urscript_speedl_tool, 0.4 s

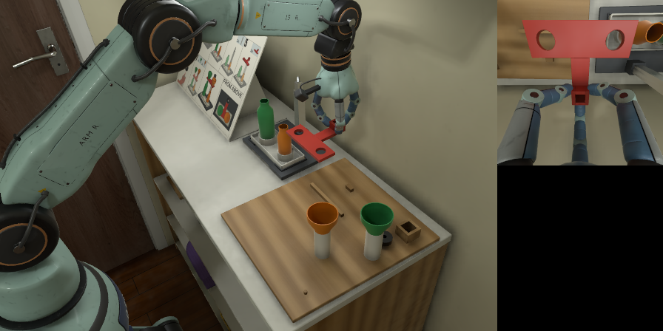R 139 573 798, 5 100 2, 3 -2 100, 24, tips 0 -21 146, 18 11 146, -16 9 145. Base. Camera 714, -7 65 76, 99 11 0

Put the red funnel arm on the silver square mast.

speedl(in_tool([0.117, 0.197, -0.162, 0.04, 0.06, -0.03]), a=5)
rq_move(237)
set_thumb([0.000, 0.000, 0.000])
set_index([0.002, -0.002, 0.001])
set_middle([0.000, 0.000, 0.000])
set_base([0.000, 0.000, 0.000])
